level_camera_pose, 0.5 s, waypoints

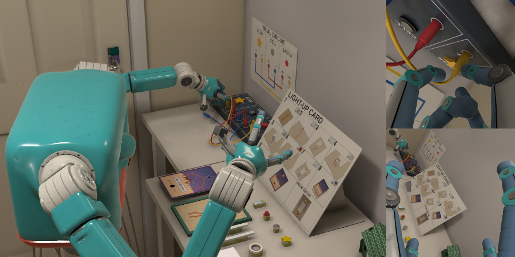R 123 727 1199, 30 11 95, 94 12 -31, 126, tips 0 -73 123, 72 0 123, 0 72 123, -72 0 123. L 98 1078 2132, 69 60 40, -56 80 -23, 0, tips 0 25 123, 17 0 124, 0 17 79, -17 0 124. Base. Camera 1159, -1 50 87, 100 2 0
R531682550530511595594512469126t500500500i500500500m500500500r500500500 L524770783569560540444580477000t500500500i500500500m500500500r500500500 B500500500

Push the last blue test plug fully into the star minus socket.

L517768781561573531425565493000i501500500m500500501r500500501
